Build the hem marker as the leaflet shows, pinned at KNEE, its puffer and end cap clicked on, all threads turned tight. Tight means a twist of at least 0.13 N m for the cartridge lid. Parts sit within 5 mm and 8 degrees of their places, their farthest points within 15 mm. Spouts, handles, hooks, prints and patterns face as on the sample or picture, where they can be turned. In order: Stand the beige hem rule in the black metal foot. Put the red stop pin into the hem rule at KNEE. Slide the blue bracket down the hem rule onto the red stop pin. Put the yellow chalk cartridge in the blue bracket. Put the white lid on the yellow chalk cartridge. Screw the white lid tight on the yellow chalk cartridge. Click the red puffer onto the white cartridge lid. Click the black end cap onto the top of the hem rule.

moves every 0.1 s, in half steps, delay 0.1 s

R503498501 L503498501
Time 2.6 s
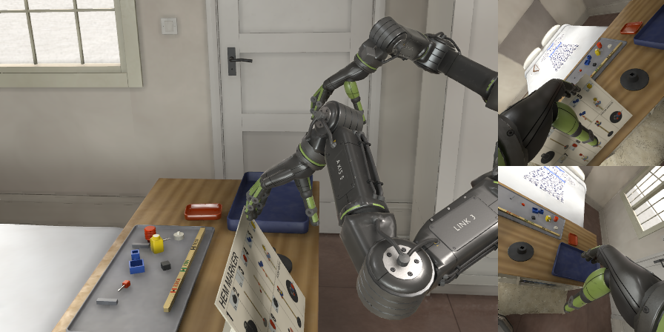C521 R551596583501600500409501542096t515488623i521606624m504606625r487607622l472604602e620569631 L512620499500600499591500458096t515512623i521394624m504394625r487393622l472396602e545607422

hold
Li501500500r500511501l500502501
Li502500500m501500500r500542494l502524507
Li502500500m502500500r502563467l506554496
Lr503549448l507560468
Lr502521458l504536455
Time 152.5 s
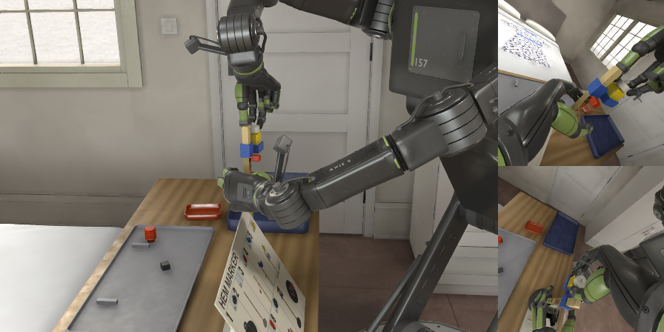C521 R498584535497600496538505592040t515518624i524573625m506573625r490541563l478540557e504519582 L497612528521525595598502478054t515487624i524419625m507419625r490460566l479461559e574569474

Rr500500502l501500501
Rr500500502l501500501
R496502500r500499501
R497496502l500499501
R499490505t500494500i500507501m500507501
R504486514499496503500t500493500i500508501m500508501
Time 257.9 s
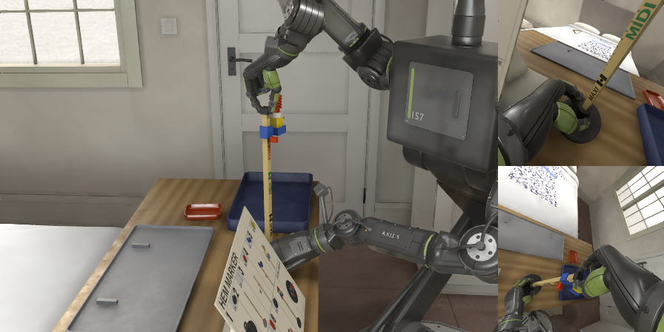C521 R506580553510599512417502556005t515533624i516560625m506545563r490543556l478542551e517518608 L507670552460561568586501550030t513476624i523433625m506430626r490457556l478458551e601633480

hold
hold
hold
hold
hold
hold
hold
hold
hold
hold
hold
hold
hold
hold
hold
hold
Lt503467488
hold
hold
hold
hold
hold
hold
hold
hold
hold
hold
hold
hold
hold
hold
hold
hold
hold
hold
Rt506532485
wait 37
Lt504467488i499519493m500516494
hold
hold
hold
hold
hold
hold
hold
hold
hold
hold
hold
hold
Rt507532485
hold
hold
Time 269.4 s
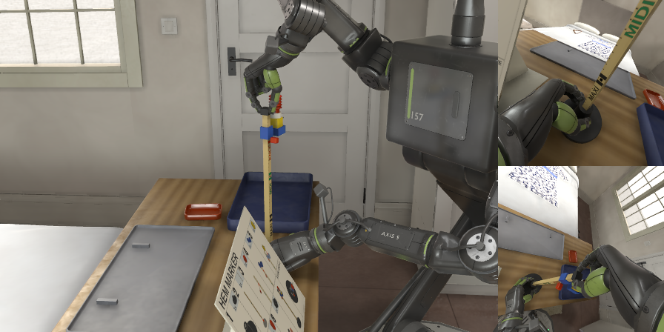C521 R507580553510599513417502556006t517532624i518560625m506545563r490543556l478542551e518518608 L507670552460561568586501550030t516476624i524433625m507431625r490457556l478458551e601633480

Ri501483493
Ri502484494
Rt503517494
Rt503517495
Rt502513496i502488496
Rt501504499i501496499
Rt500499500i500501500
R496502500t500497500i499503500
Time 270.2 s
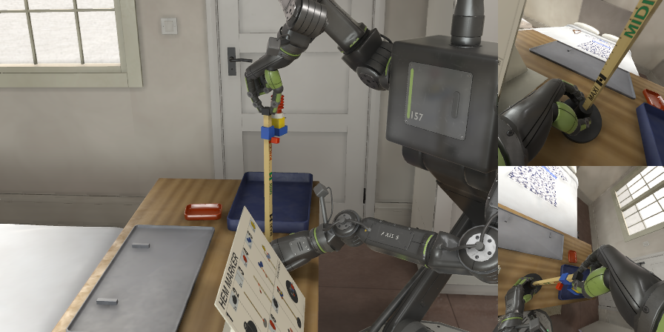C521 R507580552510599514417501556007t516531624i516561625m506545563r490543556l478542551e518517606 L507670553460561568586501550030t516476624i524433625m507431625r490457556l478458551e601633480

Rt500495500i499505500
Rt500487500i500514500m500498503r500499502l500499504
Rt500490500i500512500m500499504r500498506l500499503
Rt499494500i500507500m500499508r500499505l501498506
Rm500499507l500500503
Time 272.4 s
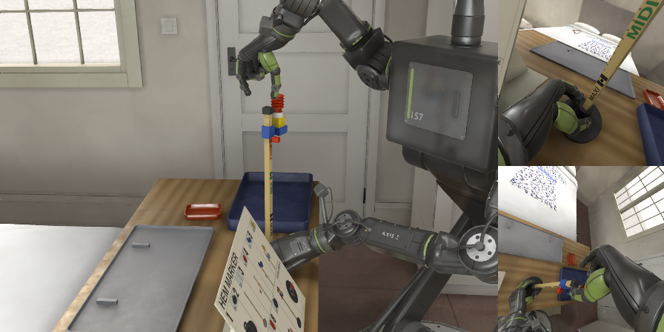C521 R504570548510599513417501556032t515514624i515579625m506543574r490540566l479539560e523513603 L507670553460561568586501550030t516476624i524433625m507431625r490457556l478458551e601633480

R480490493 Lt500491498i499505499m500504499
R465484495i500504500 Lt500501500i500499500m500499500
R450482502 Lt500503500i500497500m500497500
R437482515 Lt500504500i500495500m500495500
R428486527501500502500 Lt500515500i500483500m500483500r500502504l501502503
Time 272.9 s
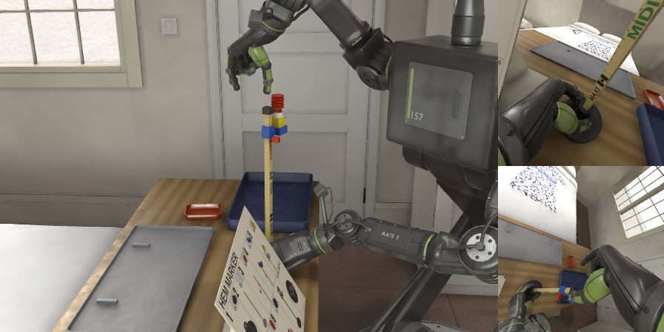C521 R498566547510599513417501556039t515510624i515584625m506543574r490540566l479539560e522514603 L507670552460561568586501550034t516479625i524431625m507429625r490457556l478458551e601633480

R429494545 Lt500515500i500483500m500485500r500501503l500501503
R436502561 Lt500510500m500491500r500502506l501502505
R446508574500500500500e501504560 Li499496500r500501504
R458512581e506504569 Lt499500500r500500504l500500502
R469516588e508508577 Lr500500502l500500502
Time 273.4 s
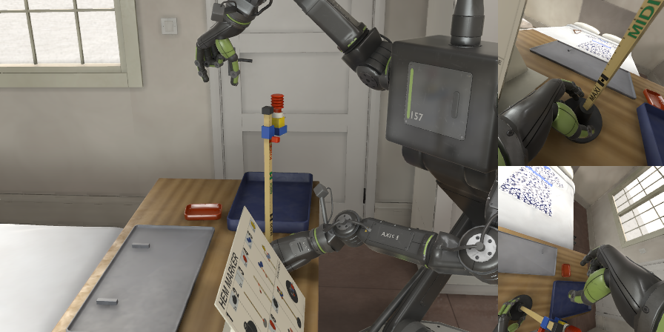C521 R481565561510599514417501556039t515510624i515584625m506543574r490540566l479539560e518518613 L507670552460561568586501550066t515494625i524413625m507413625r490459562l478461556e601633480

R476516589e510512580 Lt500499500r500500502
R483516580e513514572 Lr500500502
R485514565e514512559 Lr500500502l501500501
R488510547 Ll501500501
R490506529 Lr500501501
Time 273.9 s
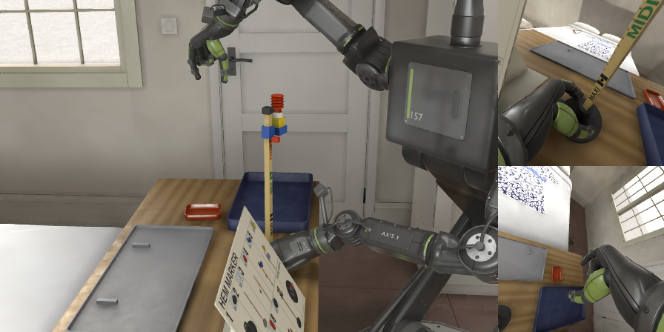C521 R476568582510599513417501555039t515509624i515584625m506543574r490540566l479539560e519523632 L507670552460561568586501550066t515493625i523413625m507413625r490459565l478461558e601633480

R494506513 Ll500500501
hold
R496502500
hold
L498502501
L500500500
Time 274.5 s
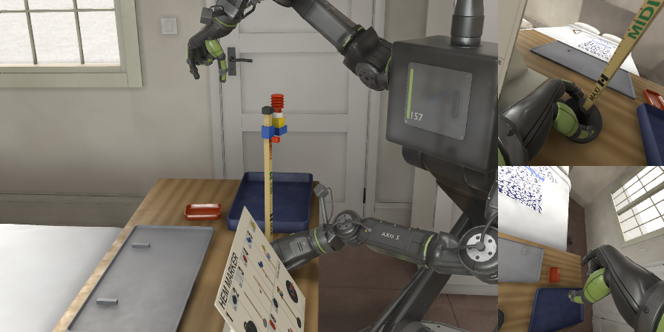C521 R475569586510599514417501555039t515509624i515584625m506543574r490540566l479539560e519524636 L507670552460561568586501550066t515493625i523413625m507413625r490460566l478461560e601633480

L501496497501500497500
L503490493501498497500
L509482495499496498500
L515474498500490500500
L517468501500484500500
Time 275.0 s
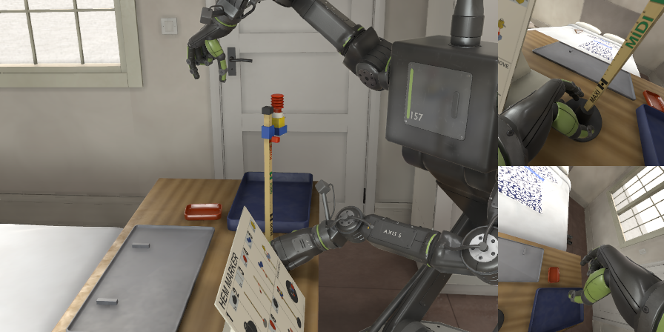C521 R475569586510599514417501555039t515509624i515584625m506543574r490540566l479539560e519524636 L508667551459562568586500552066t515493625i523413625m507413625r490460566l478461560e602633478

L515464502500482500500e522512501
L514460501500486500500
L520460490499498498500
L531464477499510498500
L544468469500522500500
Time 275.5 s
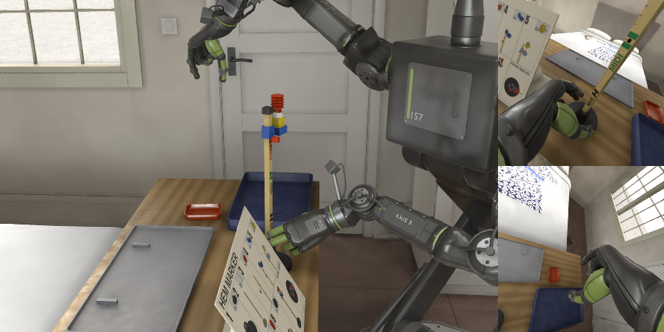C521 R475569587510599514417501555039t515509624i515584625m506543574r490540566l479539560e519524636 L514656550452562563579500561066t515493625i523413625m507413625r490460566l478461560e605634478

L556474469500530500500e548454413
L563484476500530500500e551454421
L562494486500526500500e553462436
L551500495502520499500
L532502499502514499500
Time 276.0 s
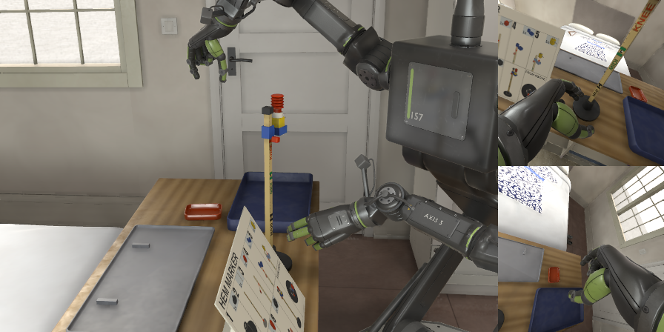C521 R475569586510599514417501555039t515509624i515584625m506543574r490540566l479539560e519525636 L530650543467562571591500542066t515493625i523413625m507413625r490460566l478461560e614624460

L514504501
hold
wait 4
L497504499
L496504498
hold
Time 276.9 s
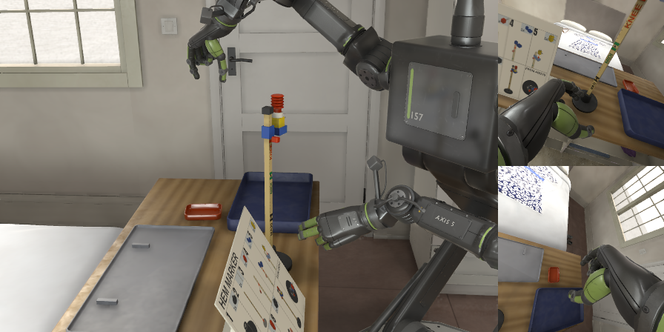C521 R475569586510599514417501555039t515509624i515584625m506543574r490540566l479539560e519525636 L534650543472561574593500536066t515493625i523413625m507413625r490460566l478461560e617622457

hold
hold
hold
hold
hold
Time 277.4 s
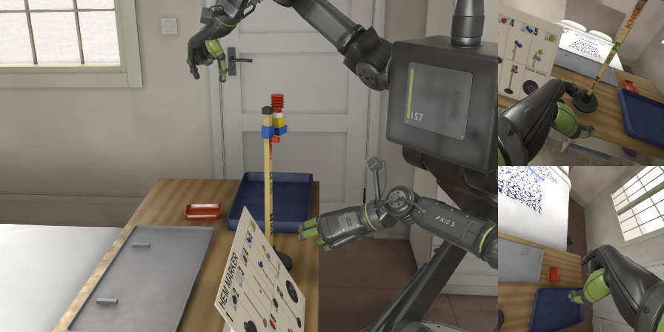C521 R475569586510599514417501555039t515509624i515584625m506543574r490540566l479539560e519525636 L534650543472561574593500536066t515493625i523413625m507413625r490460566l478461560e617622457

L498502501
hold
hold
hold
hold
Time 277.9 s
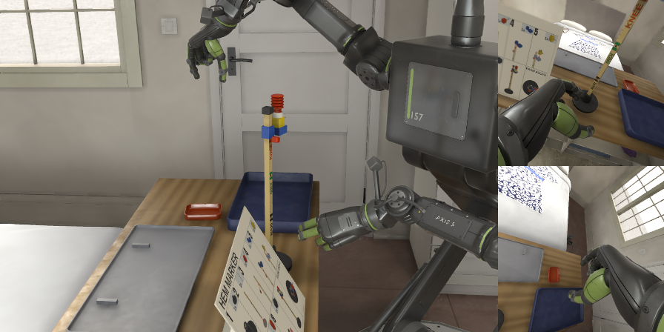C521 R475569586510599514417501555039t515509624i515584625m506543574r490540566l479539560e519525636 L534650543472561574593500536066t515493625i523413625m507413625r490460566l478461560e617622457

done
